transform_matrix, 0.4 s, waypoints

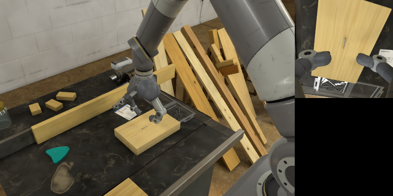R 603 -105 85, 0 0 -100, 99 17 0, 43, tips 0 -34 158, 30 123 158, 0 32 160, -30 123 158. Camera 33 389 676, 62 -55 -56, -67 -74 -1
matrix: -0.166 0.986 -0.002 0.603 0.986 0.166 -0.003 -0.105 -0.002 -0.002 -1.000 0.085; gripper: 0.043; thumb: 0.000 -0.034 0.158; index: 0.030 0.123 0.158; middle: 0.000 0.032 0.160; ring: -0.030 0.123 0.158

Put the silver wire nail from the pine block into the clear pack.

matrix: -0.079 0.997 -0.005 0.605 0.997 0.079 -0.002 -0.108 -0.001 -0.005 -1.000 0.070; thumb: 0.000 -0.033 0.158; index: 0.030 0.125 0.156; ring: -0.030 0.125 0.156
